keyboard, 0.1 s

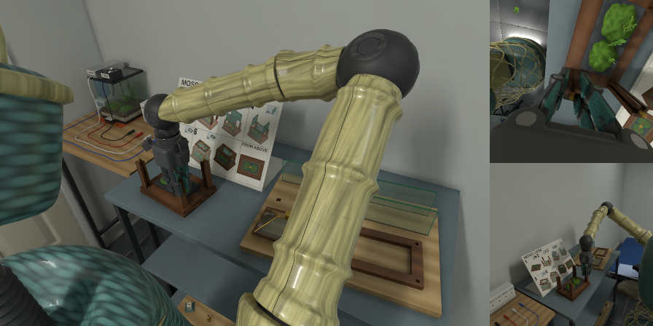R -216 557 675, 0 100 0, 60 0 80, 19. Camera 660, -3 59 81, 100 5 0

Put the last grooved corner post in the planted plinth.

> z21
